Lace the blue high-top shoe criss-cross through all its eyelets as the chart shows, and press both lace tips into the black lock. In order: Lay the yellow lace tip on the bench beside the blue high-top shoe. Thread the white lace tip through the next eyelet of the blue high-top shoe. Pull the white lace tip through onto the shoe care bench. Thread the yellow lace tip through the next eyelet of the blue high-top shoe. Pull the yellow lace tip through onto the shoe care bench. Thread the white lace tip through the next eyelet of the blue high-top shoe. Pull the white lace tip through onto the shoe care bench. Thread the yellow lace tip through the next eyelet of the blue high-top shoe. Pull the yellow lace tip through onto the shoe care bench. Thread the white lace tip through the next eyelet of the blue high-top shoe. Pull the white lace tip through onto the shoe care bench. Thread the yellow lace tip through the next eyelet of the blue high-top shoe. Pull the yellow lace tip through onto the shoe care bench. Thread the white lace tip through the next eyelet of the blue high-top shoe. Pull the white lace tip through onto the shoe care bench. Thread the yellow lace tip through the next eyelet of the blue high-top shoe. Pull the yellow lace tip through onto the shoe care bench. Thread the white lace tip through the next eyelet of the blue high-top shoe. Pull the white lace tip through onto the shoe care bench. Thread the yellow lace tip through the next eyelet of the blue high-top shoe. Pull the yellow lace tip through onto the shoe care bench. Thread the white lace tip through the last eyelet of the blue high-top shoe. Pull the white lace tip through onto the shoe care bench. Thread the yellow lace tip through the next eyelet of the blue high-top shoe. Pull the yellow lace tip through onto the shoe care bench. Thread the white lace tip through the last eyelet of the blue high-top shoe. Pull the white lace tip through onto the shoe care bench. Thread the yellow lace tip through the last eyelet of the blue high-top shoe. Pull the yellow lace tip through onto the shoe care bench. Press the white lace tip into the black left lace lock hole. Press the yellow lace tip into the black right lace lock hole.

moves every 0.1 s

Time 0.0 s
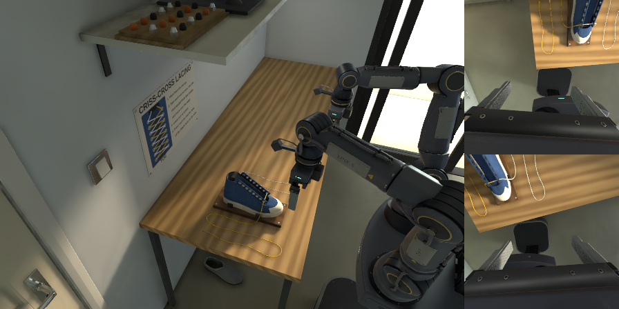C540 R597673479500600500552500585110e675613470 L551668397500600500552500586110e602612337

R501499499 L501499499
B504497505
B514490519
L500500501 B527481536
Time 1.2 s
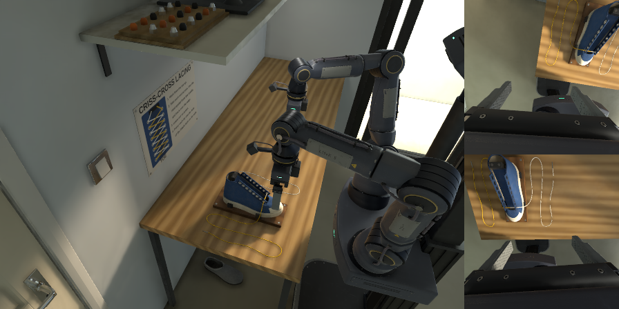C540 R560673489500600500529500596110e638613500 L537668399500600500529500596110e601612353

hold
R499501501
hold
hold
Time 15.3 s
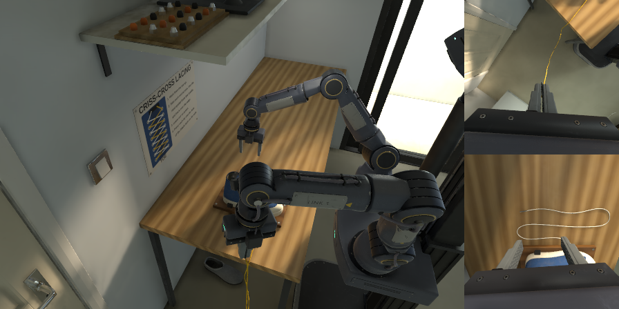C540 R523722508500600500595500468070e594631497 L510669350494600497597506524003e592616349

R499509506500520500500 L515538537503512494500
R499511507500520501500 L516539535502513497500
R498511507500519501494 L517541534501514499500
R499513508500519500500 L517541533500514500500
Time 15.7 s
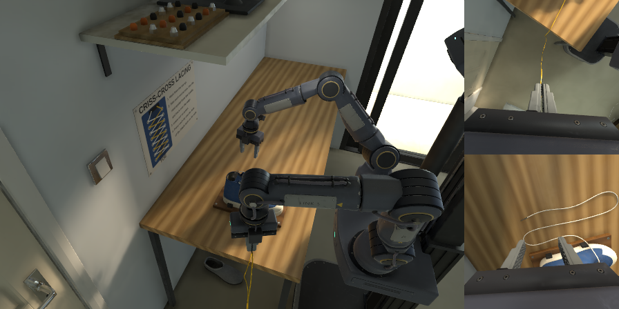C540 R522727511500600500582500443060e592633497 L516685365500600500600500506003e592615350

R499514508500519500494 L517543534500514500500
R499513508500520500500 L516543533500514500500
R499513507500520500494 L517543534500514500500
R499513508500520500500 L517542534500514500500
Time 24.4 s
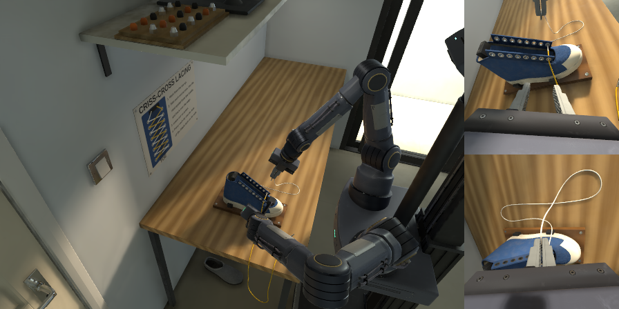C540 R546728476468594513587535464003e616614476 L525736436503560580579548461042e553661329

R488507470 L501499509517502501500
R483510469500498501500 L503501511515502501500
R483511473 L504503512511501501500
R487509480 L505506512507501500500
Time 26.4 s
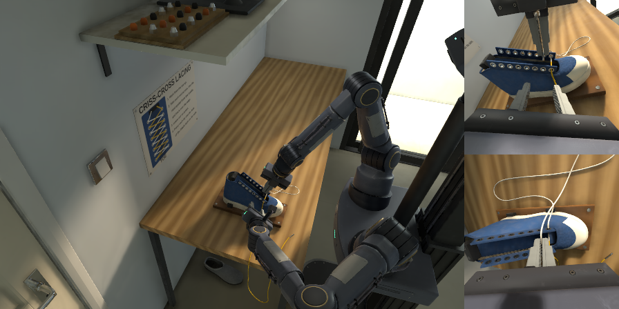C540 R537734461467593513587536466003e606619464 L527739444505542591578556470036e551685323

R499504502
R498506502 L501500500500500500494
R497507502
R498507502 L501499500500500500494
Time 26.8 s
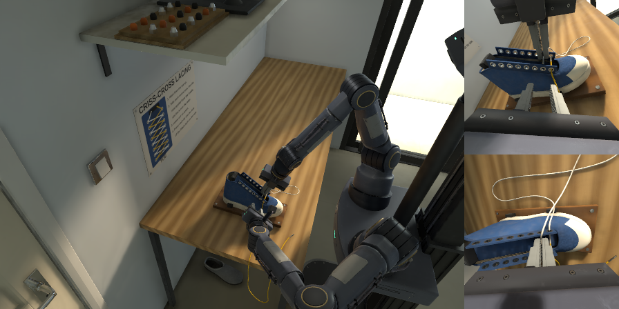C540 R535737462467593513587536466003e603620463 L527739443505541591578556470024e551685323

R499505501 L501499501
R500503501 L501499502500500500494
R500501501 L503499505
L505499508500500500495
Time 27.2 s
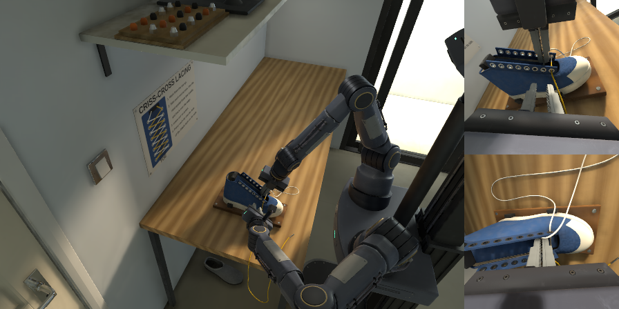C540 R535738462467593513587536466003e602621462 L527739445505541591578555470013e550685323

R501499499 L507499513
R500499498 L508500517500501501500
R499499495 L508500516
R499500494 L507500513500500500500
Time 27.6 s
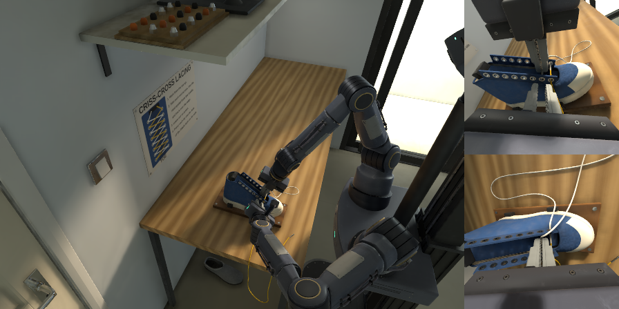C540 R534738461467593513587536466003e602621462 L530739450506541591577556470013e548685327

R499499492 L504499509
R498499493 L503499507
R498499494 L502499504
R499500497
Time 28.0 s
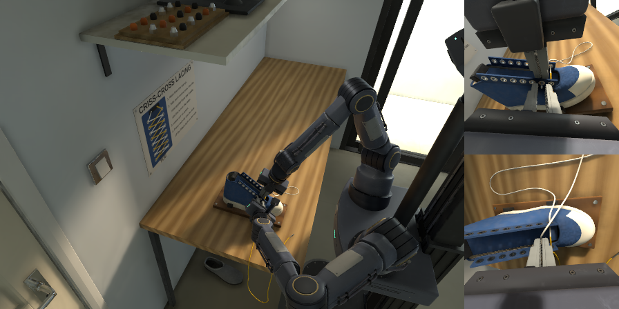C540 R533738458467593513587536467003e601622460 L530739452505541591577556470013e546685329

hold
hold
L502499503500500500496
hold
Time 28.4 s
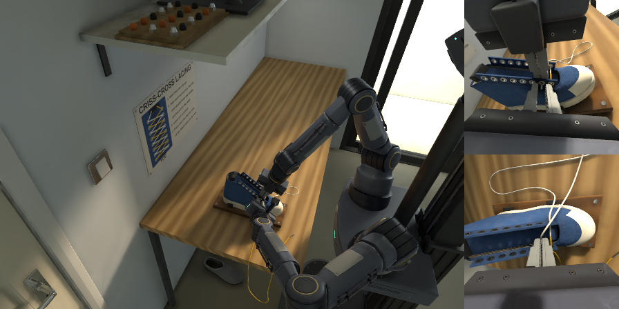C540 R533738458467593513587536466003e601622460 L531739452506542591577555470013e546684329

R501499500 L502499503500500500496
hold
hold
L501499501501500500497
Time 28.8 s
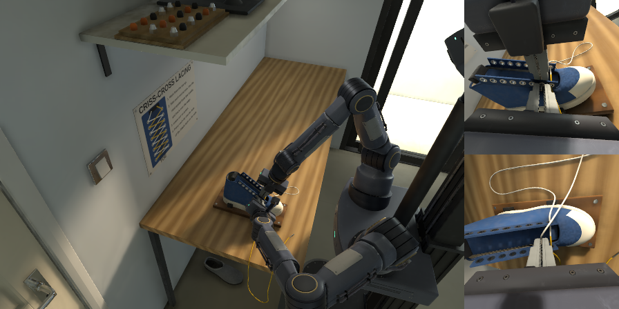C540 R533738458467593513587536466003e601622460 L531739453506542591577555470003e546684330

hold
L501499500500500501497
hold
hold
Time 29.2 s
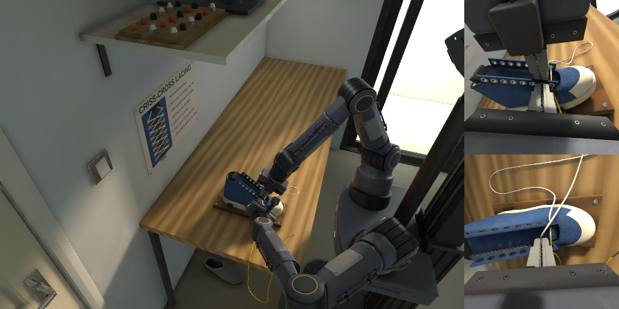C540 R533738458467593513587536466003e601622460 L531739453505541591577556470002e546685330

L501499500500500500504
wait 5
R502500501500500500510
hold
hold
hold
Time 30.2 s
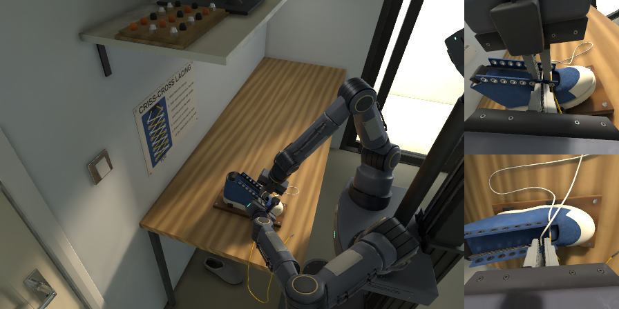C540 R533738458467593513587536466013e601622460 L531739453505541591577556470003e546685329

hold
hold
R501498502 L501500499
R503498504 L500500497
R505497507 L498499493
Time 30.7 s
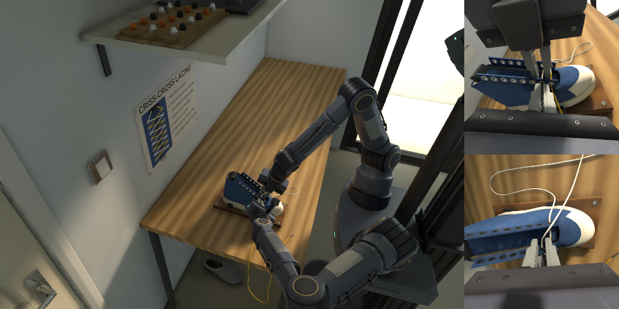C540 R534738459467593513587536466013e601622460 L530739452505541591577556470003e547685329

R507497510 L496498487499500500500
R507496511 L493494480497499500500
R506497509 L490488474494498500500
R504497506 L486480468490497499500
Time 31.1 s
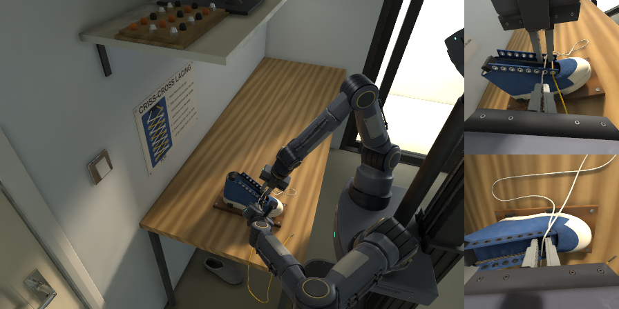C540 R536737462467593513587536466013e603620463 L526735443504546588578554468003e550679325

L484474465487496499500
L482469463485495499500
L482467461483495499500
L481465459482495499500e531438515
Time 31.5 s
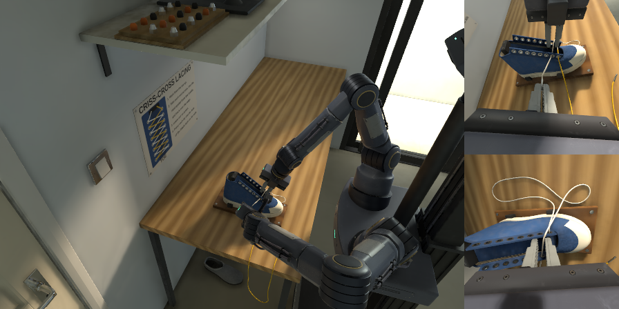C540 R536737463467593513587536466013e603620463 L519723427499565576581545463003e560654325

L481464459482495500500
L481463457482494500500
L481464458482494499500
L481464457482494499500
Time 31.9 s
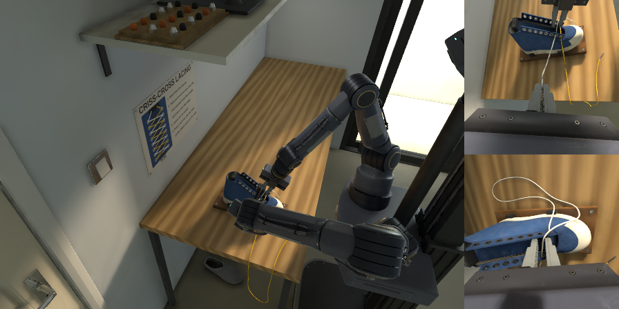C540 R536737463467593513587536466013e604620463 L510708409493582557584535460003e573635332

L480463457482494499500
L481464457482494499500
L481463456481494499500
L481464457481495499500
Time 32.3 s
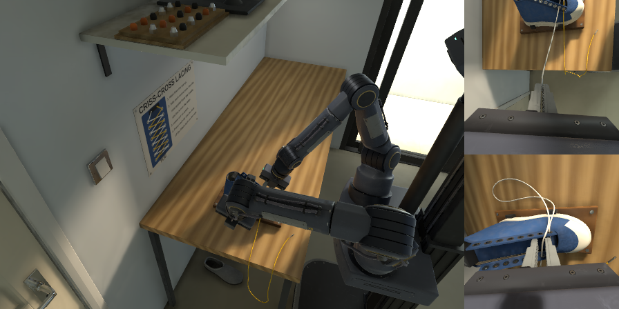C540 R536737463467593513587536466013e604620463 L502693391490593535588524460003e578627337

L482465459482495499500
L481464458483495500500
L482464457483494500500
L482466458483495502500
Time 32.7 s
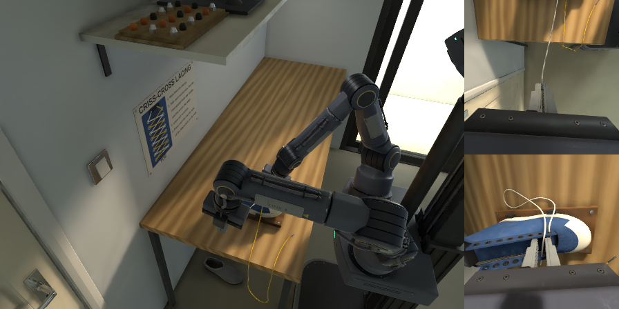C540 R536737463467593513587536466013e604620463 L494678374489599511591515462003e576627342

L482467459483496505500
L483471461485497509500
L483473461487498512500
L483475462488499515500
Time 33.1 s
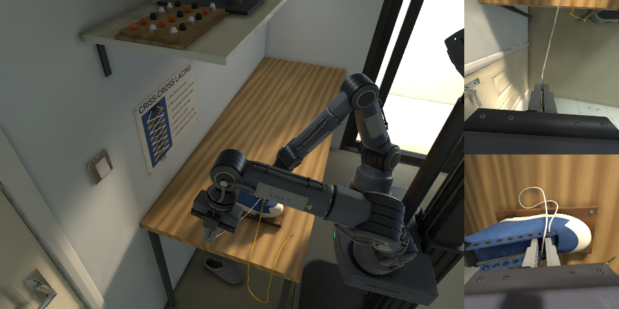C540 R536737463467593513587536466013e604620463 L487667357476597491591519463003e575626344

L484475463489499517500
L484475463489499518500
L485474464489499518500
L485474465489500517500
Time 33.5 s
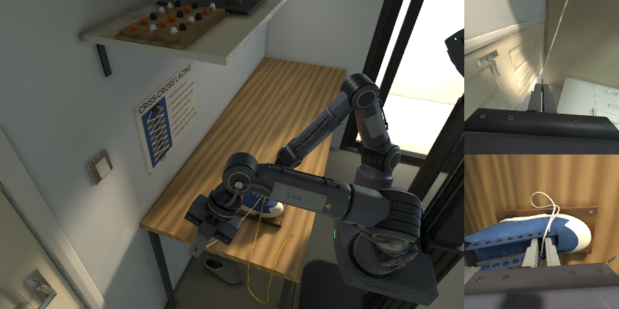C540 R536737463467593513587536466013e604620463 L479657342453585477584535459003e582622343

L486474464489500517500
L486475465490500517500
L486474466490500517500
L486473465489499518500
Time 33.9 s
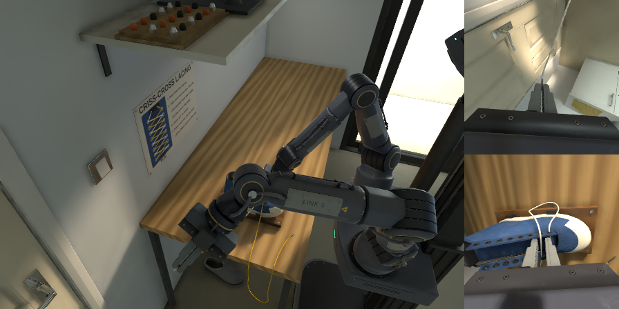C540 R536737463467593513587536466013e604620463 L473647327435568466574548453003e588620342

L486472464489499518500
L487472465489500517500
L487471464490500517500
L488472465490499518500e501502494
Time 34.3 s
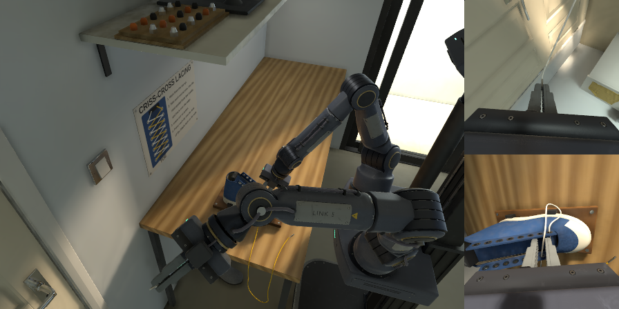C540 R536737463467593513587536466013e604620463 L466636312422545457562557446003e590620341

L487472466489499518500
L487472465489499518500
L488471466489500518500
R502499500 L489472467490500517500
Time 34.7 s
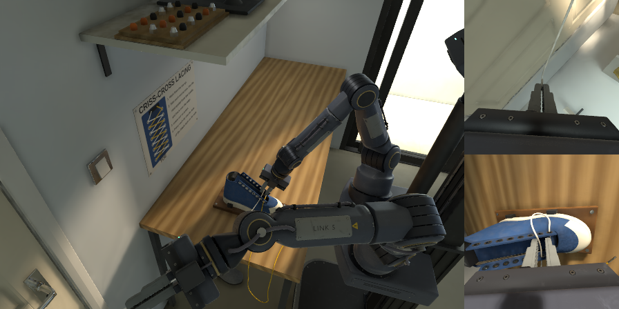C540 R536737463467593513587536466013e604620463 L460624298414517452547562438003e589621339

R504496500 L490473468491500515500
R506492499 L490474469492499513500
R508488498 L490476471494499509500
R510486497e512492506 L490478475496500506500
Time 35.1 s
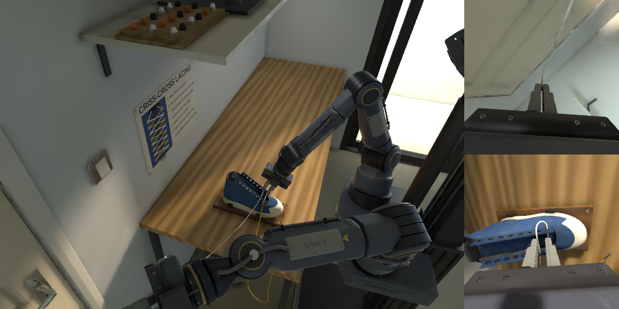C540 R538733462467593513587536466013e606618464 L455615285413499451538563432003e582625337

R511485498e513492507 L492480478
R509487498e512494505 L494484483
R507490498e508497502 L497490488
R504495499e504498501 L499495494
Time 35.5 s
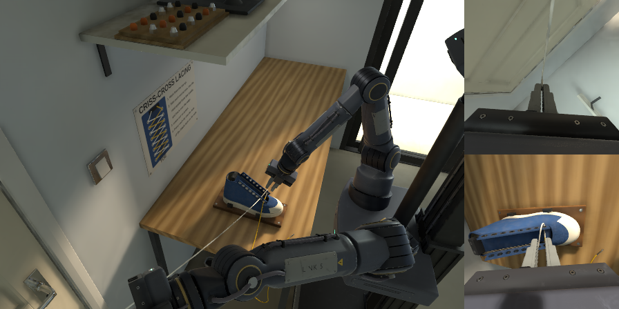C540 R541729461467593513587536466013e612616466 L452610279413497451537563431003e576632332

Re501499501
R502499501 L501498500
L502498501
L502498501
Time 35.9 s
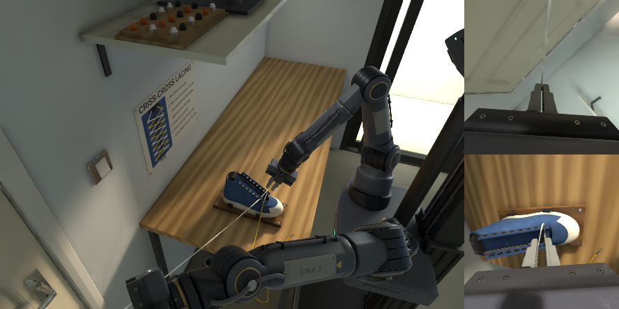C540 R541728461467593513587536466013e612615466 L452610278413497451537563431003e575633331

hold
hold
hold
hold
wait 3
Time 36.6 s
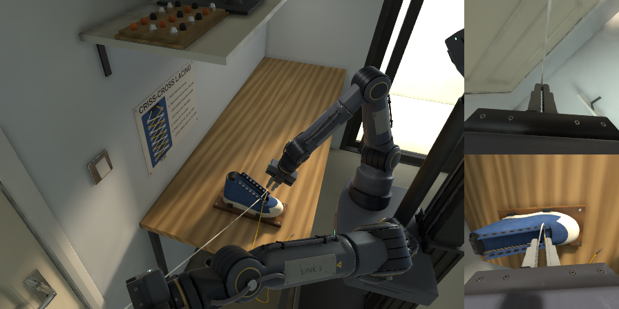C540 R541728461467593513587536466013e612615466 L452610278413497451537563431003e575633332

hold
hold
L502499502
R501499502500498500500 L502500504501499500500
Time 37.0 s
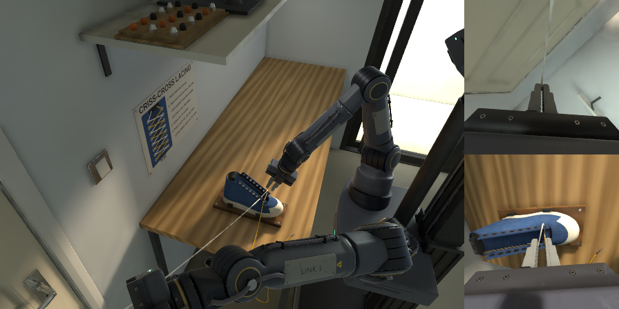C540 R541728461467593513587536467013e612615466 L452610279413497451537563431003e575633332

R501499504501496499500 L503502508503499499500
R501498506501492498500 L504506516506500496500
R501497508501488498500 L504510524510500494500
R501496511502484497500 L505514531513499493500
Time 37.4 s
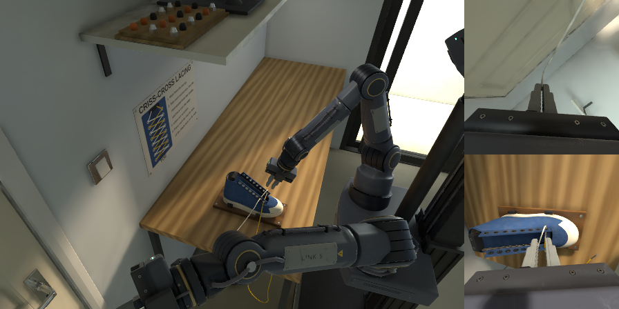C540 R541728463468594510592534479013e612615471 L453613285414507450541567439003e577630334

R501496513502482497500 L506517536515499491500
R501496513502481497500 L506519539516499490500
R502496512502481496500 L506520541517500490500
R501496512502481496500 L507520542518499490500
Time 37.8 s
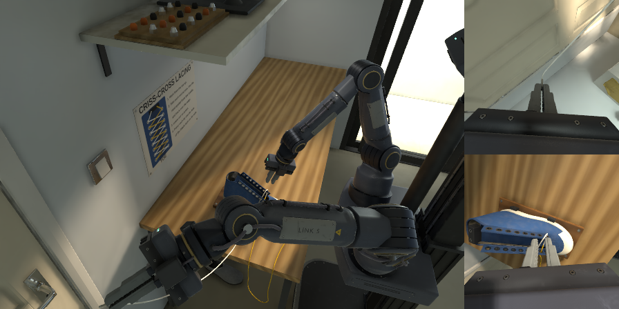C540 R541726468471596504596528506013e613616481 L455622301417530454551573456003e579627338

R501496512502481496500 L507519542518499490500
R502496513502481497500 L507518542517499490500
R502496513503481497500 L507520542517500489500
R502496513503481496500 L508520543518500489500e489504505
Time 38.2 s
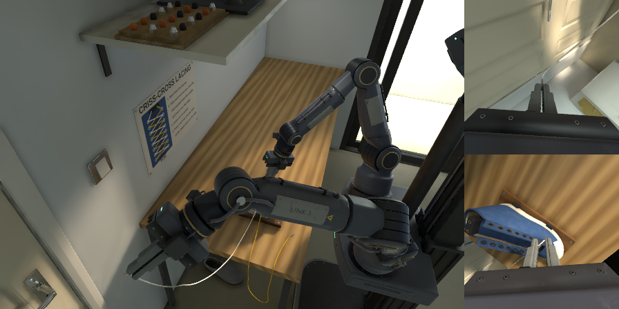C540 R542725473475597501592523532013e614617489 L458630318423553463563573474003e577626341

R501496512502481496500 L508519542518499490500e488505505
R502496513502481496500 L507519542517499490500
R502496513502481496500 L507518543517499490500
R502496513502481496500 L507518543517499490500
